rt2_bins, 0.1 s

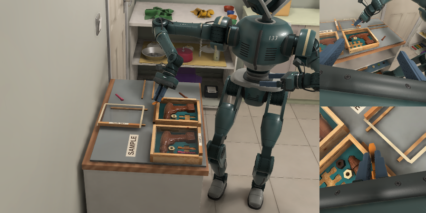R 490 -383 100, 66 -15 -73, -22 -98 0, 10. L 433 97 283, -14 -96 -25, -98 17 -10, 110. Base. Camera 2007 234 1032, -80 -32 -51, -39 92 3

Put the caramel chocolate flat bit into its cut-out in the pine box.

0 128 132 128 128 128 142 236 128 128 128 128 128 128 0 128 128 128
